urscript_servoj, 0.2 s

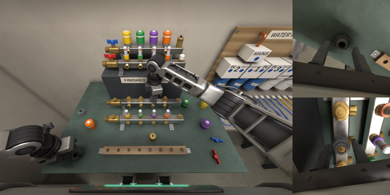R joints 58 13 -63 84 56 -103 137, 463 -39 912, 0 0 -100, -98 -21 0, 46. L joints 64 92 -111 139 52 -61 77, 200 324 845, 0 0 -100, 34 -94 0, 52. Torso joints 462. Base. Head 0 50. Camera 117 0 1331, 64 0 -77, 0 -100 0
servoj([1.0120, 0.2309, -1.0991, 1.4667, 0.9757, -1.7972, 2.3902]) # right
rq_move(147) # right
servoj([1.1198, 1.6086, -1.9390, 2.4256, 0.8990, -1.0602, 1.3482]) # left
rq_move(134) # left
set_torso([0.462])
set_base([0.000, 0.000, 0.0000])
set_head([-0.0002, 0.8740])

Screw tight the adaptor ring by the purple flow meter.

servoj([1.0648, 0.2576, -1.1801, 1.4689, 1.0460, -1.7415, 1.9258]) # right
servoj([1.1182, 1.6061, -1.9407, 2.4233, 0.8962, -1.0580, 1.3501]) # left
set_torso([0.463])
set_head([-0.0006, 0.8715])
